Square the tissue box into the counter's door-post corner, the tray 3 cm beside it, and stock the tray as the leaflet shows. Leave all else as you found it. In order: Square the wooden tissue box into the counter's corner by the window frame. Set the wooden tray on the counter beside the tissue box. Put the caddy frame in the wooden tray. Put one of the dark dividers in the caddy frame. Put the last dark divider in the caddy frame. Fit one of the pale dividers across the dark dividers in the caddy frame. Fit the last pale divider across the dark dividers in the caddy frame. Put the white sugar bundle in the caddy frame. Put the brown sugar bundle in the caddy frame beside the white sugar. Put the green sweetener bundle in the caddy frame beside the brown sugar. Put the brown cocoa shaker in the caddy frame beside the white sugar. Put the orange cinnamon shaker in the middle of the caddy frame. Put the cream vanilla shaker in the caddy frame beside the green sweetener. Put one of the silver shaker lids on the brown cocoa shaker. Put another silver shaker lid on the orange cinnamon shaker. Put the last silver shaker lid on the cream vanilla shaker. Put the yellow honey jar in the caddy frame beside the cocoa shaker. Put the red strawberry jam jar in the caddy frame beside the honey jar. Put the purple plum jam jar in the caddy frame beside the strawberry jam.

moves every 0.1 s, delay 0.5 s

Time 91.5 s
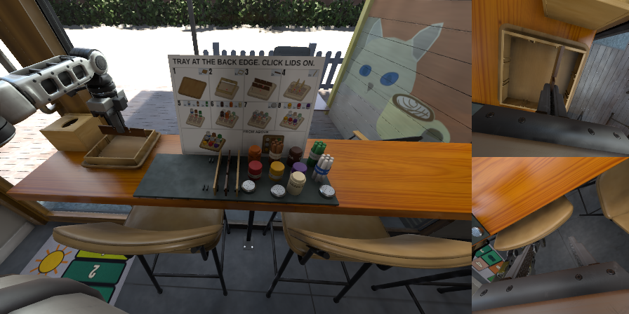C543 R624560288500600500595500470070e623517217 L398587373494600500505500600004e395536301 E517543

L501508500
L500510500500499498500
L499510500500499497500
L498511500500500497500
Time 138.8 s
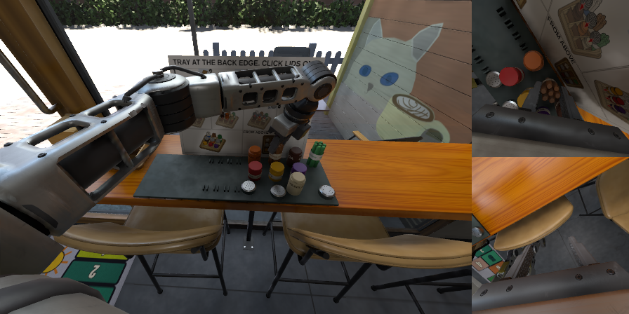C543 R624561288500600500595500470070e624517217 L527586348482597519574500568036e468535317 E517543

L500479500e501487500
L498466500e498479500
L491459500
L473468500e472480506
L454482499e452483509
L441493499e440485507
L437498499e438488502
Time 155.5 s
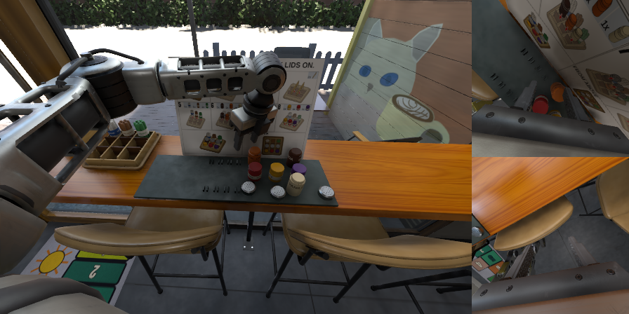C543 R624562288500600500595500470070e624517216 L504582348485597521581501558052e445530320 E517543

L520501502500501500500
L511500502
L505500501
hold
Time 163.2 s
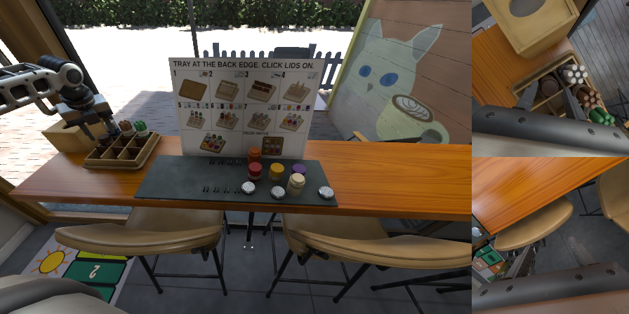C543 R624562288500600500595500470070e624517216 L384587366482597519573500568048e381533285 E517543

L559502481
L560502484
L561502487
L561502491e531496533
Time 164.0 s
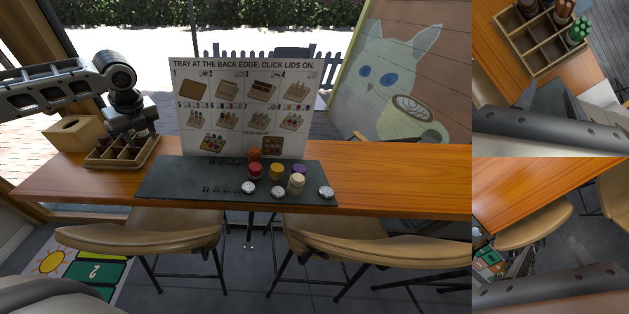C543 R624562288500600500595500470070e624517216 L427582351482596519573500568052e386532292 E517543

L561502503e554497525
L561501504
L561501504
L559501503
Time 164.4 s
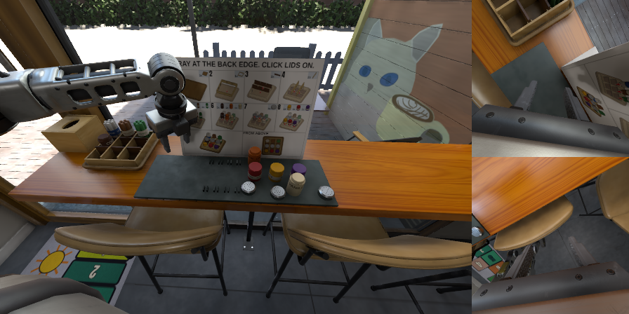C543 R624562288500600500595500470070e624517216 L457582347482597519573500568052e401531306 E517543

L555501503
L543501503
L530501502
L518500502
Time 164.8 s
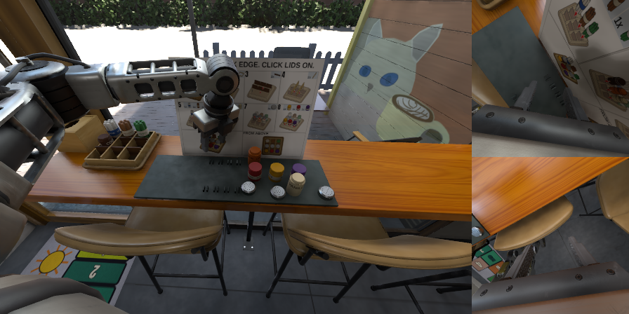C543 R624562288500600500595500470070e624517216 L480583348482597519573501568052e424530317 E517543

L510500501
hold
hold
hold
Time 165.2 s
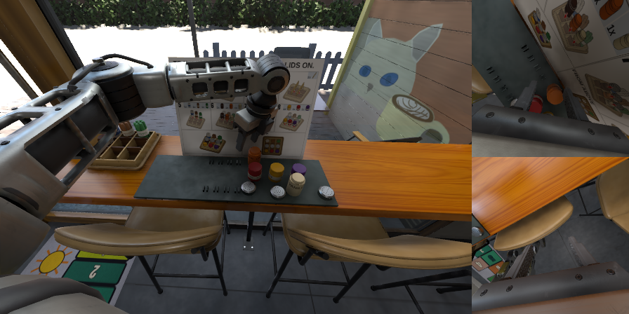C543 R624562288500600500595500470070e624517216 L505583350482597518573501568052e447531320 E517543

hold
hold
L499509499
L498517498e497505501
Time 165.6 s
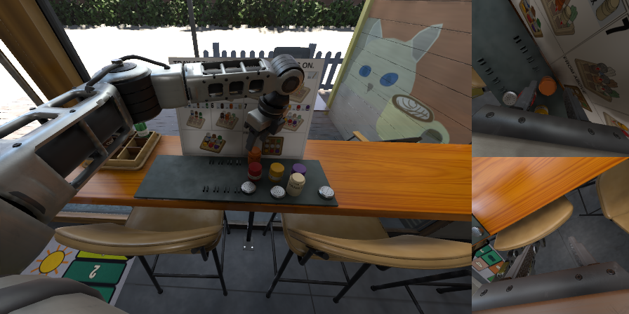C543 R624562288500600500595500470070e624517216 L512584350482597519573500568052e452532320 E517543

L498519498
L499515500
L500511500
L500506500500500500460
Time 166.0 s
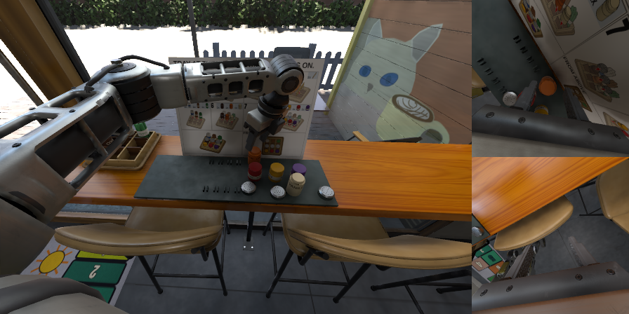C543 R624562288500600500595500470070e624517216 L512584350483597519573500568052e452532320 E517543

L500503500500501500460
L500501500500501500461
L500501500500500500500
hold
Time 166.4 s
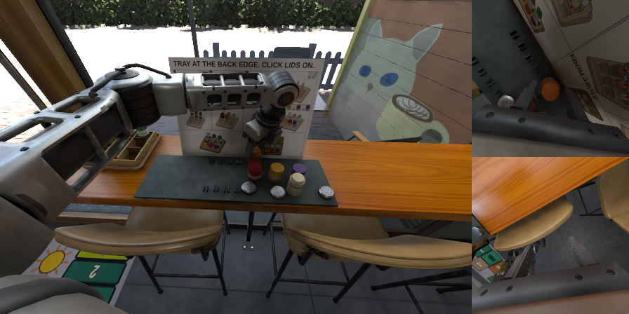C543 R624562288500600500595500470070e624517216 L511591350482597519573500568052e451534320 E517543

hold
L500499500
L500490500
L499479500
L493468500
L482463499
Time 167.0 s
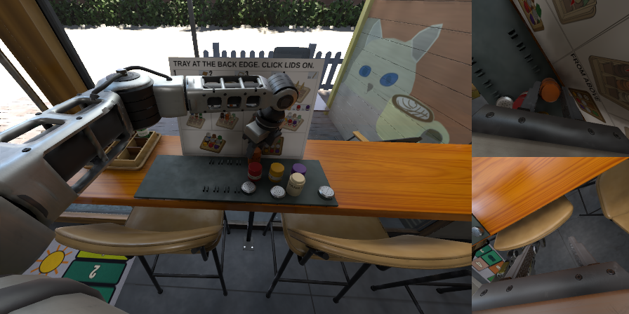C543 R624562288500600500595500470070e624517216 L511592350482597519574500568038e451535320 E517543

L463474498e465485500
L446490498
L438498497
L437500497
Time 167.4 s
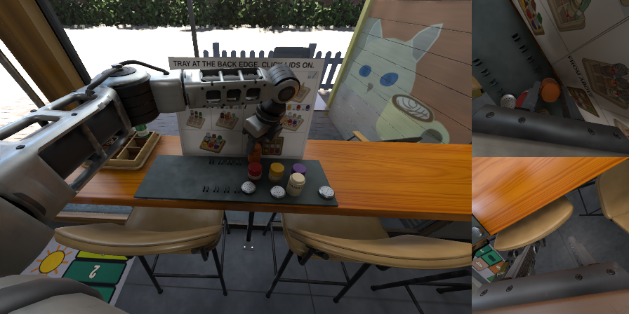C543 R624562288500600500595500470070e624517216 L510586349482597519574500568038e451533320 E517543

L437501497
L436501497e444501477
L436500497e447498472
L437500498
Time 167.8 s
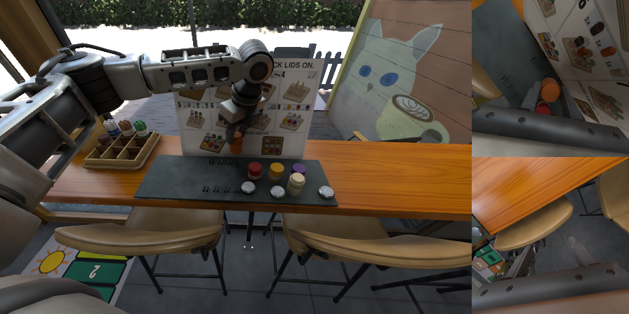C543 R624562288499600500595501470070e623517216 L496577349483597520574499568038e436528320 E517543

L438501502
L437501506
L438502511
L439503515
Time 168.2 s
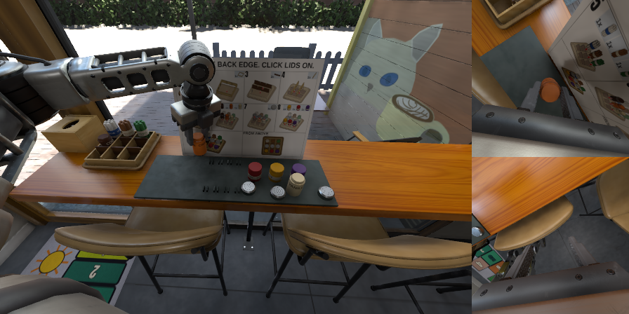C543 R624562288499600500595501470070e624517216 L469577348483597519574499568038e411529312 E517543

L441504520
L443504524e489499484
L446504526
L451504526
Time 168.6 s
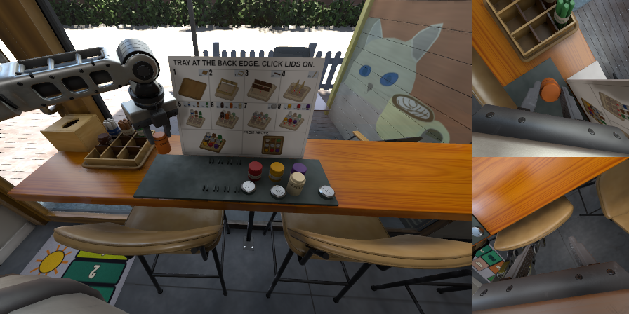C543 R624561288500600500595500470070e624517216 L438577349483597519574500568038e391530298 E517543

L463503520
L476501514
L487501509
L493501505
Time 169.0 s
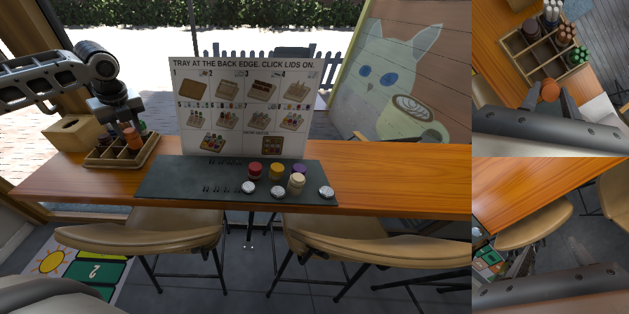C543 R624562288500600500595500470070e624517216 L413579358483597519574500568038e383532288 E517543

hold
hold
hold
hold
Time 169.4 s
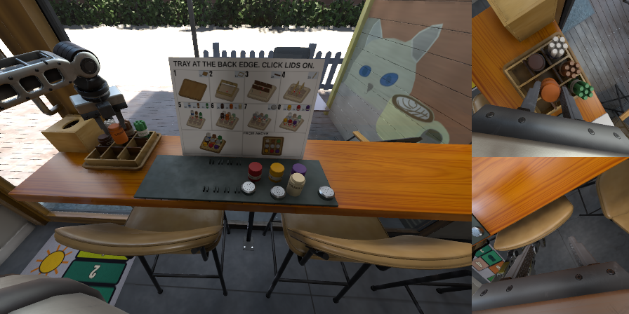C543 R624562288500600500595500470070e624517216 L398581365483597519574500568038e383532287 E517543

hold
L500506501
L499514501
L499520501
L499521500
L500517500
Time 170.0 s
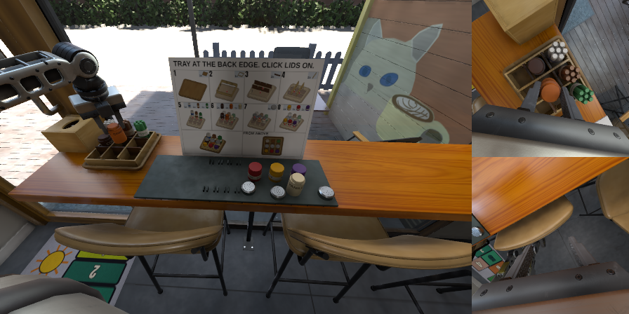C543 R624562288500600500595500470070e624517216 L397581366482597519574500568038e383532288 E517543

L500512500
L500507500
L500504500500500500510
L500502500
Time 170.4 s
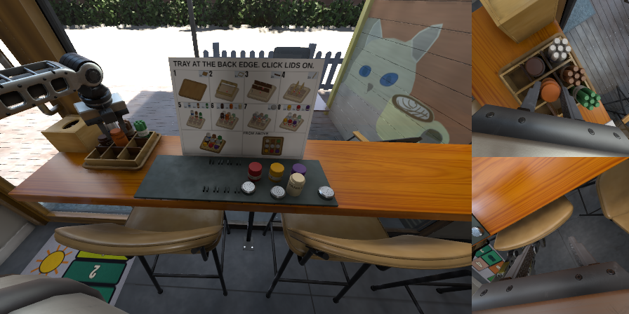C543 R624562288500600500595500470070e624517216 L397587367482597519574500568038e383533288 E517543

hold
hold
L500498500
L500490500
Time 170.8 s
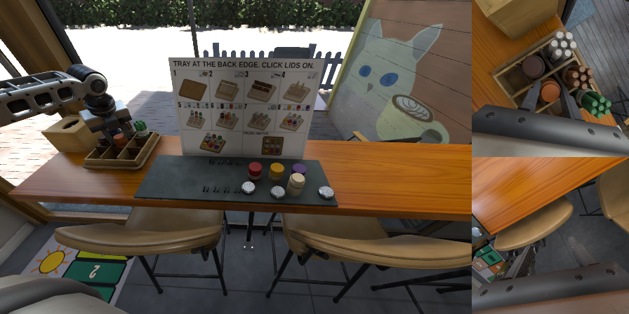C543 R624562288500600500595500470070e624517216 L397592367482597519574500568039e383534288 E517543

L502480499
L510474495500501500500
L521474489500502500500
L536484481500505500500
Re500500501 L549496474500507500504e499496498
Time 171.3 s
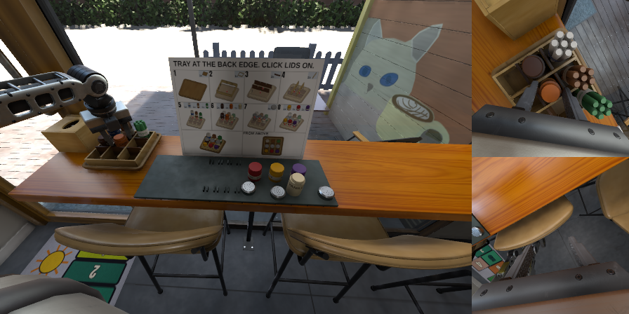C543 R624562288500600500595500470070e624517216 L397592367482597519574500568048e383534288 E517543

L555502471500507500500
L556502472499507500500
L558503474499508500500
L559503476499508499500
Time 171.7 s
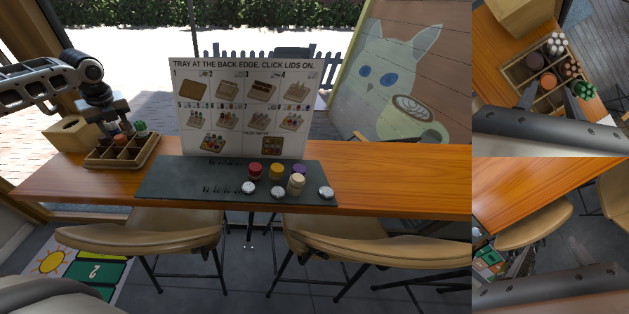C543 R624562288500600500595500470070e624517216 L400584365483597519574500567048e383533287 E517543

L560502478500507499500
L560502481500507500500e527497529
L561502483499508500500e534494532
L561501485499508499500
